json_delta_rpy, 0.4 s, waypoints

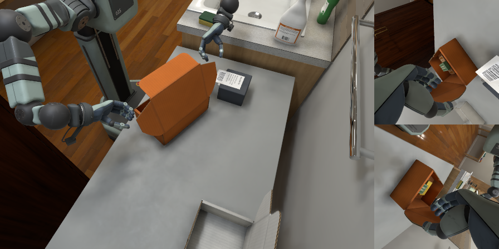R 474 -461 176, 84 24 -49, -39 89 -22, 24, tips 13 21 104, 18 58 105, 3 58 105, -10 58 102. L 589 -63 177, 57 -66 -48, 81 54 23, 41, tips 12 -12 104, 17 -66 105, 4 -67 106, -10 -67 102. Base. Camera 819 -721 773, -25 48 -84, 88 47 0

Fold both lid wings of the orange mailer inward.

{"right": {"position": {"x": 25.2, "y": -3.3, "z": -5.6}, "grip": 0.44, "thumb": {"thumb_x": 0.0, "thumb_y": -6.2, "thumb_z": 0.0}, "index": {"index_x": 0.0, "index_y": 6.0, "index_z": 0.0}, "middle": {"middle_x": 0.0, "middle_y": 6.3, "middle_z": 0.0}, "ring": {"ring_x": -0.6, "ring_y": 6.3, "ring_z": 0.0}}, "left": {"position": {"x": 17.7, "y": -16.4, "z": -5.2}, "rotation": {"roll": -0.2, "pitch": 0.5, "yaw": -0.5}, "grip": 0.42, "thumb": {"thumb_x": 0.5, "thumb_y": -6.6, "thumb_z": -0.4}, "index": {"index_x": 0.0, "index_y": 3.0, "index_z": 0.1}, "middle": {"middle_x": 0.0, "middle_y": 2.0, "middle_z": 0.0}, "ring": {"ring_x": 0.0, "ring_y": 2.0, "ring_z": 0.0}}}
